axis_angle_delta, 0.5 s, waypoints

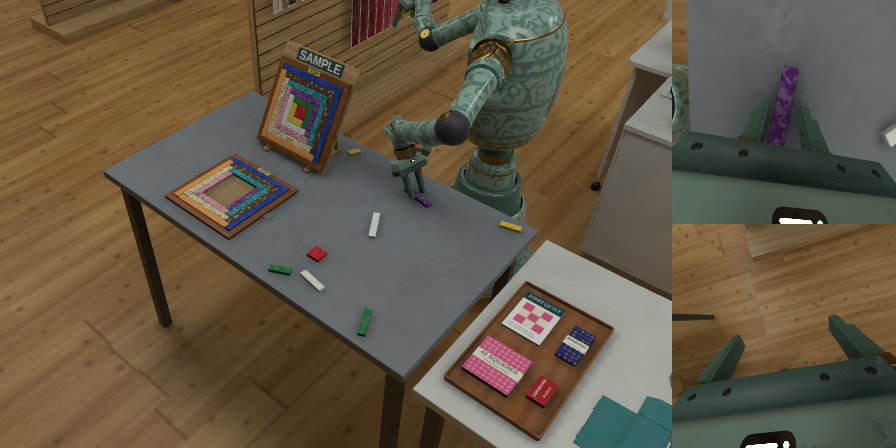R 492 -516 154, 33 -19 -93, -43 -90 3, 110. L 206 438 24, -41 28 -87, 56 83 0, 36. Base. Camera -42 2022 1313, 23 -71 -67, -95 -31 0

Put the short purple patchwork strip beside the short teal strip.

right position: 0.0 0.0 0.0
left position: 0.1 0.0 1.2; rotation: 0.34 -0.71 -0.62 0.4; gripper: 1.1
base: 0.0 0.0 0.0
